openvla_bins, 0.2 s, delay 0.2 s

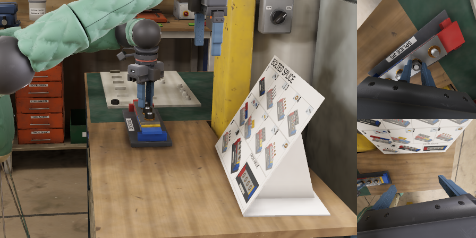R 65 -168 1351, -3 95 31, 28 30 -91, 110. L -100 -50 1802, -3 95 31, 65 -21 73, 23. Camera 581, 3 -95 -30

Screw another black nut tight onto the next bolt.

128 128 128 128 128 128 255 128 128 128 128 128 128 0
